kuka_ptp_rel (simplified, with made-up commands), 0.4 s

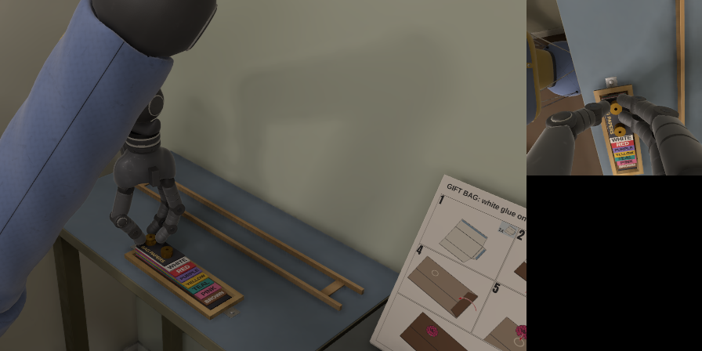R joints 152 18 -119 132 -46 39 -157, 477 6 55, 1 -1 -100, 100 3 1, 11, tips 0 -18 177, 15 14 178, -15 18 178. Torso joints 386. Base. Camera 90 -1007 775, 46 74 -48, 86 -51 4

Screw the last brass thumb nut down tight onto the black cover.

PTP_REL {A1 -1.81, A2 0.53, A3 2.13, A4 -0.37, A5 -2.86, A6 -0.13, A7 40.55}
GRIP(0.0)
SET_thumb({thumb_x 0.0, thumb_y 3.7, thumb_z -1.1})
SET_index({index_x 0.0, index_y -1.8, index_z -0.4})
SET_middle({middle_x 0.0, middle_y -2.6, middle_z -1.0})
